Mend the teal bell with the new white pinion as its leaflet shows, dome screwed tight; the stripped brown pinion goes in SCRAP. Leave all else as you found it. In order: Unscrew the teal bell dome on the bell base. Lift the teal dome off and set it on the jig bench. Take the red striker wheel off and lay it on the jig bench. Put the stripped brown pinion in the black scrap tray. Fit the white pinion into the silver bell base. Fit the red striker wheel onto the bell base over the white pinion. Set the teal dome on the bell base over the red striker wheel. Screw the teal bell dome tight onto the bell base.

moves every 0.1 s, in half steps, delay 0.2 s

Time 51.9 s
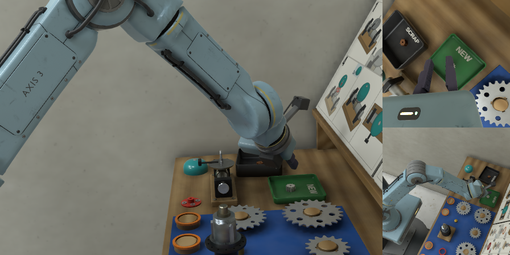C517 R547599488543573553578501437026e469506438

R502508499
hold
hold
hold
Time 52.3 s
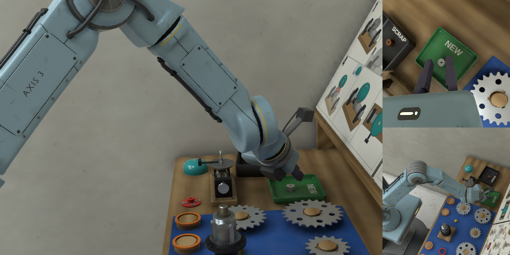C517 R548602483547572551573500432026e469507439

hold
R500512504
R497524506
R497524506
R497516504
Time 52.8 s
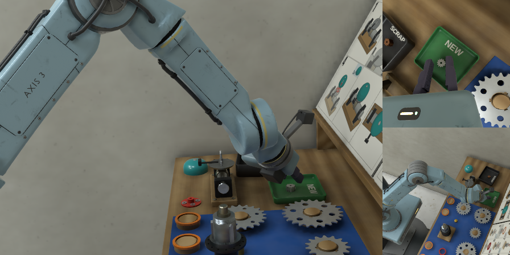C517 R548604484547572551573500432026e469508440

R498512501
R498510501
R498506501
hold
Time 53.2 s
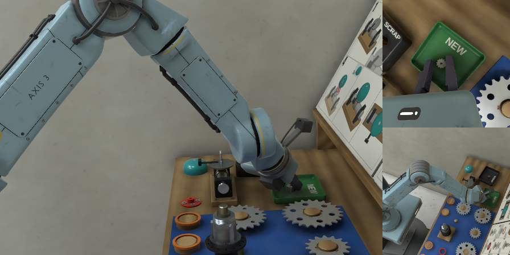C517 R548607485547572551573500432026e470510443

hold
R500500500500500500474
hold
hold
